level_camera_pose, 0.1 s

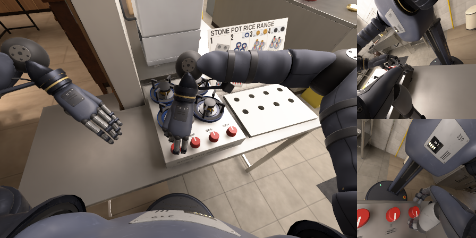R 14 400 199, -2 100 -3, -24 -3 -97, 45, tips 15 17 124, 24 77 126, 7 76 126, -10 40 62, -22 39 56. L -254 366 222, 0 100 0, -85 0 53, 96, tips 15 31 112, 21 -124 112, 4 -125 113, -12 -125 109, -29 -121 89. Base. Camera 526, 0 82 58, 100 0 0
R503600300498600497476497403045t500500500i500500500m500500500r500500500l500500500 L437591305500600500415500553096t500500500i500500500m500500500r500500500l500500500 B500500500

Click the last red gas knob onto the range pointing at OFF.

R515597303497600498465497406045t500499500r500500501l500500502 L437591305499600500415500553096l500500501
